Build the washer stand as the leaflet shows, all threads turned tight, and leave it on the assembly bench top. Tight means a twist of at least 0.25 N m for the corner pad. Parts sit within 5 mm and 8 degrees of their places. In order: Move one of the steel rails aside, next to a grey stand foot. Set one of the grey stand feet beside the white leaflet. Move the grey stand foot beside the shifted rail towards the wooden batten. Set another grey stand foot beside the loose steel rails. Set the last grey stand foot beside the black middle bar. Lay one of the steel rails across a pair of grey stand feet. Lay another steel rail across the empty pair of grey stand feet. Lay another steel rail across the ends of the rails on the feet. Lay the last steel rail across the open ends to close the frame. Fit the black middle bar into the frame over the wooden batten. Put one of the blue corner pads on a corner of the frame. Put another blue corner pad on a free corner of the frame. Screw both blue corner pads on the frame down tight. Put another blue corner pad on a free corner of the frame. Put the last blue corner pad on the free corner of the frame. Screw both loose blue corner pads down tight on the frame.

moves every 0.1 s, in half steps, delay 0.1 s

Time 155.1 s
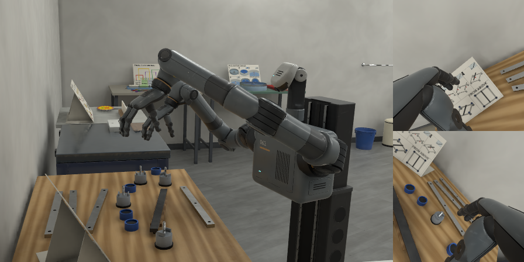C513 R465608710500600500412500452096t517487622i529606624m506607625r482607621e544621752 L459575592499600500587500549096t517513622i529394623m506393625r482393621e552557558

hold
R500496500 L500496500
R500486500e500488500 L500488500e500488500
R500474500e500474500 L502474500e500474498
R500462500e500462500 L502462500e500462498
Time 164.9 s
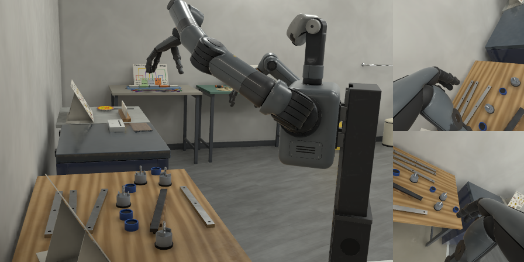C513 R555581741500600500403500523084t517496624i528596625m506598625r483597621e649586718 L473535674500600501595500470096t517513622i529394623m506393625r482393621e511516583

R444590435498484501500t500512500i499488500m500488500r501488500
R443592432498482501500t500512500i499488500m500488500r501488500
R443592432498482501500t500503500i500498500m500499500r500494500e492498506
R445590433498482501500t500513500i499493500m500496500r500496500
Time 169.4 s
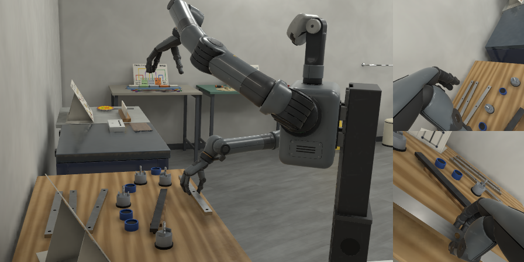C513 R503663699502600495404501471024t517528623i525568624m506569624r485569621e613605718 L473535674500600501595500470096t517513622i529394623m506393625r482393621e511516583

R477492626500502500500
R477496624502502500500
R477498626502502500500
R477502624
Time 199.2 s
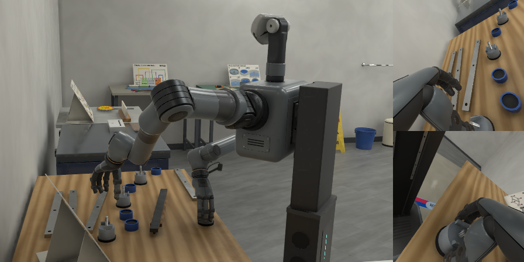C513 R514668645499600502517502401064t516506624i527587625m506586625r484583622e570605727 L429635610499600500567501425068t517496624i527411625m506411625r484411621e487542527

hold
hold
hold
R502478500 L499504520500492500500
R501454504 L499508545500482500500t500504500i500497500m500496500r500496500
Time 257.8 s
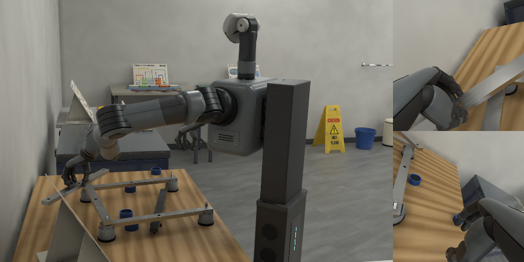C513 R493635769500600502403500524044t517517623i526577624m506577624r485577621e605574750 L391646661501600506593501464024t517471623i526431624m506430624r485430621e443565569

L576496517500550498500e503478486
L578496519500550498500e502482490
L578498519500550500500e502482492
L578496519500552500500
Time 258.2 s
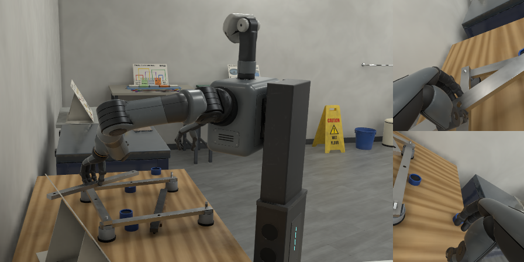C513 R493635769500600502403500524044t517517623i526577624m506577624r485577621e605574750 L408645665504600505573500432024t517471623i526431624m506430624r485430621e444562565

L576496519500550498500
L576496519500550498500
L576496519500550500500
L578496519500552500500
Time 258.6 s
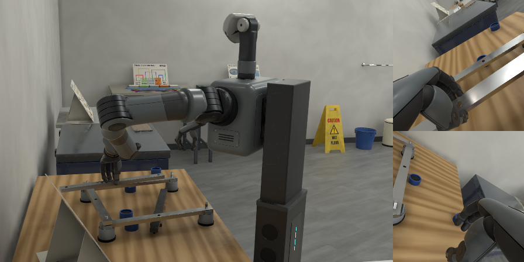C513 R493635769500600502403500524044t517517623i526577624m506577624r485577621e605574750 L424645669505600503543500410024t517471623i526431624m506430624r485430621e443558566

L578498517500552498500
L576496519500550498500
L578496519500550500500e485458554
L578496519500550500500
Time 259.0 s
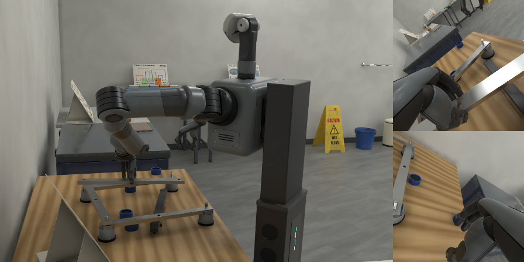C513 R493635769500600502403500524044t517517623i526577624m506577624r485577621e605574750 L441645674506600501506500400024t517471623i526431624m506430624r485430621e441552572

L578498517500552500500
L576498517498550500500
L574496518498550501500e495468571
L576496519500550502500e495500552
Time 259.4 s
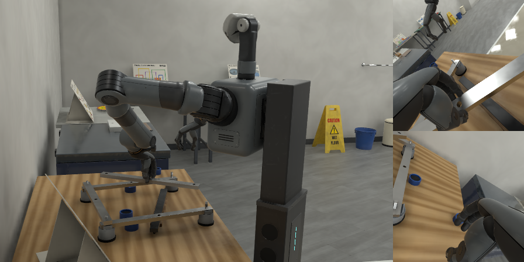C513 R493635769500600502403500524044t517517623i526577624m506577624r485577621e605574750 L458645678506600498469500405024t517471623i526431624m506430624r485430621e438541587

L578498517500552500500e494524542
L576496517500552498500e495530538
L572496516500552498500e496534540
L564498516500552500500
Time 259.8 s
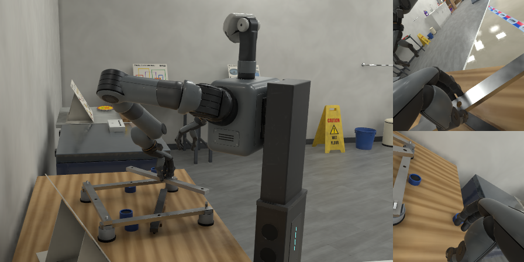C513 R493635769500600502403500524044t517517623i526577624m506577624r485577621e605574750 L474645682504600496436499423024t517471623i526431624m506430624r485430621e437544598

L558498514500550500500
L554500513500546500500
L549502512500540500500
L545508509500524500500
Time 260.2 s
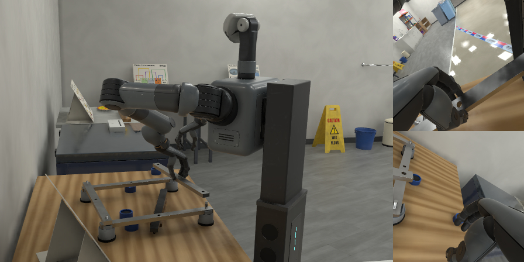C513 R493635769500600502403500524044t517517623i526577624m506577624r485577621e605573750 L487645685502600494412499452024t517471623i526431624m506430624r485430621e437551607

L541512508e506506534
L525510506t504473489i499518495r500503500e504498524
L508502502
hold
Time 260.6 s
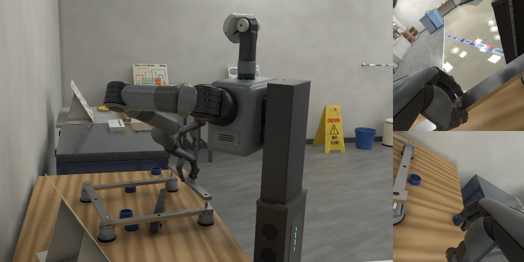C513 R493635769500600502403500524044t517517623i526577624m506577624r485577621e605574750 L495647687502600494408499461024t517471623i526431624m506430624r485430621e439554614

hold
L500498498r500505499
hold
L500500500
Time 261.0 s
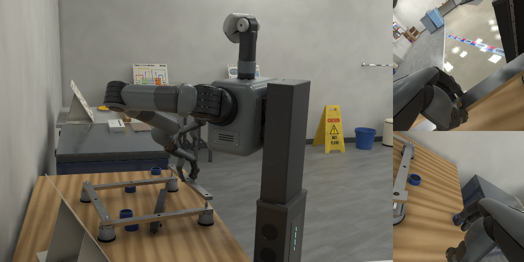C513 R493635769500600502403500524044t517517623i526577624m506577624r485577621e605573750 L495647687502600494408499461024t517471622i526431624m506430624r485430621e439553614

L500504502500500498500
L500508502
L500510502500500498500
L500510502
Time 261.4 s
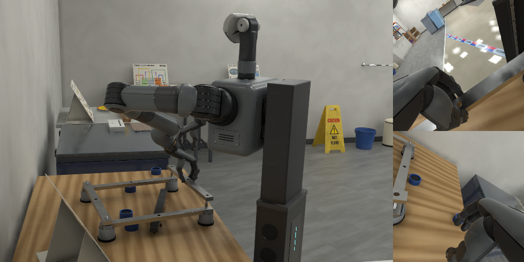C513 R493635769500600502403500524044t517517623i526577624m506577624r485577621e605573750 L495648687503600494408500461024t517471622i526431624m506430624r485430621e439555614

L500506500
hold
L500498500
hold
